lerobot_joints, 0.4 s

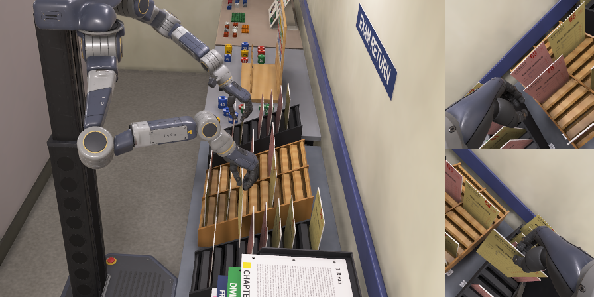R joints 79 52 -94 97 46 -55 11, 494 -301 1073, 0 0 -100, 98 18 0, 0, tips 16 39 124, 22 53 125, 4 52 124, -13 49 122, -28 49 109. L joints 67 57 -113 100 24 -49 49, 472 196 1022, 0 0 -100, -99 16 0, 14, tips 15 -32 124, 21 -61 126, 4 -61 125, -12 -62 122, -28 -64 110. Torso joints 823. Base. Camera 471 -1627 2014, -3 85 -53, 100 5 3
{"right_j1.pos": 79.2, "right_j2.pos": 52.4, "right_j3.pos": -93.8, "right_j4.pos": 97.4, "right_j5.pos": 45.9, "right_j6.pos": -55.2, "right_j7.pos": 10.8, "right_grip.pos": 0, "right_thumb_x.pos": 15.6, "right_thumb_y.pos": 38.9, "right_thumb_z.pos": 124.2, "right_index_x.pos": 21.8, "right_index_y.pos": 52.6, "right_index_z.pos": 125.4, "right_middle_x.pos": 4.3, "right_middle_y.pos": 51.7, "right_middle_z.pos": 124.5, "right_ring_x.pos": -12.6, "right_ring_y.pos": 48.7, "right_ring_z.pos": 121.9, "right_little_x.pos": -27.9, "right_little_y.pos": 49.0, "right_little_z.pos": 109.3, "left_j1.pos": 66.7, "left_j2.pos": 56.9, "left_j3.pos": -113.5, "left_j4.pos": 100.4, "left_j5.pos": 24.2, "left_j6.pos": -48.6, "left_j7.pos": 49.4, "left_grip.pos": 15, "left_thumb_x.pos": 15.4, "left_thumb_y.pos": -32.1, "left_thumb_z.pos": 124.2, "left_index_x.pos": 21.1, "left_index_y.pos": -61.3, "left_index_z.pos": 125.6, "left_middle_x.pos": 4.5, "left_middle_y.pos": -60.9, "left_middle_z.pos": 125.4, "left_ring_x.pos": -12.1, "left_ring_y.pos": -61.9, "left_ring_z.pos": 121.9, "left_little_x.pos": -27.7, "left_little_y.pos": -63.9, "left_little_z.pos": 109.6, "t1.pos": 823.4, "forward.pos": 0.0, "left.pos": 0.0, "turn_left.pos": 0.0}

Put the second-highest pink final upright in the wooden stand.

{"right_j1.pos": 72.5, "right_j2.pos": 47.0, "right_j3.pos": -94.9, "right_j4.pos": 101.4, "right_j5.pos": 34.5, "right_j6.pos": -58.8, "right_j7.pos": 22.4, "right_grip.pos": 0, "right_thumb_x.pos": 16.1, "right_thumb_y.pos": 48.8, "right_thumb_z.pos": 120.3, "right_index_x.pos": 20.8, "right_index_y.pos": 45.0, "right_index_z.pos": 122.6, "right_middle_x.pos": 4.4, "right_middle_y.pos": 50.2, "right_middle_z.pos": 123.5, "right_ring_x.pos": -11.7, "right_ring_y.pos": 46.7, "right_ring_z.pos": 121.2, "right_little_x.pos": -27.9, "right_little_y.pos": 48.9, "right_little_z.pos": 109.3, "left_j1.pos": 63.3, "left_j2.pos": 68.2, "left_j3.pos": -109.0, "left_j4.pos": 89.1, "left_j5.pos": 44.3, "left_j6.pos": -40.0, "left_j7.pos": 38.6, "left_grip.pos": 14, "left_thumb_x.pos": 15.4, "left_thumb_y.pos": -32.2, "left_thumb_z.pos": 124.2, "left_index_x.pos": 21.1, "left_index_y.pos": -61.7, "left_index_z.pos": 125.6, "left_middle_x.pos": 4.5, "left_middle_y.pos": -61.0, "left_middle_z.pos": 125.5, "left_ring_x.pos": -12.1, "left_ring_y.pos": -62.0, "left_ring_z.pos": 121.9, "left_little_x.pos": -27.6, "left_little_y.pos": -63.6, "left_little_z.pos": 109.5, "t1.pos": 824.1, "forward.pos": 0.1, "left.pos": 0.0, "turn_left.pos": 0.0}
